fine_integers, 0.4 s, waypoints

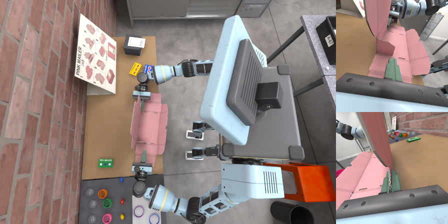R 529 -110 35, 0 96 -26, 100 -1 -1, 2. L 475 157 42, 0 -92 -40, -100 0 0, 0. Base. Camera 388 207 1092, -3 -29 -96, -100 -7 6
52878,-11021,3496,-14118,-13907,-10647,242,47544,15704,4182,15050,-15004,9875,0,0,0,0

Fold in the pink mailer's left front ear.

52845,-11030,3309,-14181,-14010,-10621,0,40231,18856,3542,15126,-15172,9756,3775,2,8,1
